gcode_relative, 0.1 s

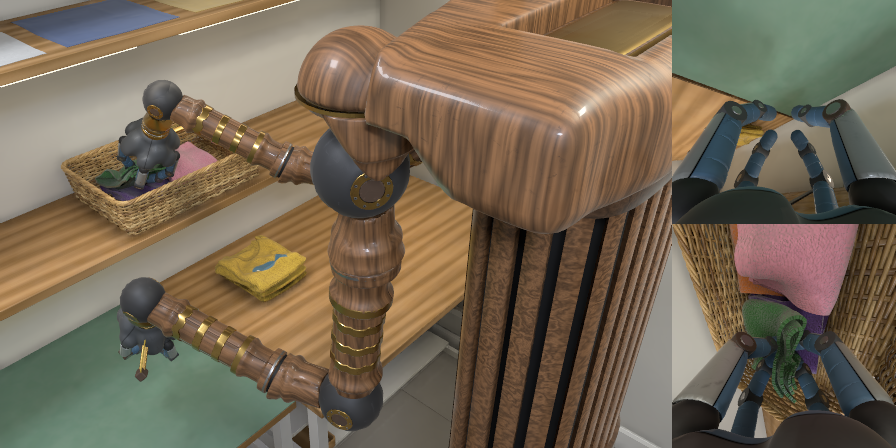R 887 139 451, 57 0 -82, -58 71 -40, 12, tips 0 -14 178, 18 3 178, 0 18 178, -10 -6 175. L 637 321 208, 52 -24 -82, 6 97 -24, 37, tips 0 29 179, 28 0 179, 0 -28 179, -29 0 179. Base. Camera -407 785 1196, 59 -59 -55, -72 -69 -3

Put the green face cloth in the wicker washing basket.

T1 G91 G1 X-1.5 Y-0.1 Z-2.0 A-0.1 B0.9 C0.2 S0.0
T2 G91 G1 X0.0 Y0.0 Z0.0 A0.0 B0.0 C0.0 S37.5
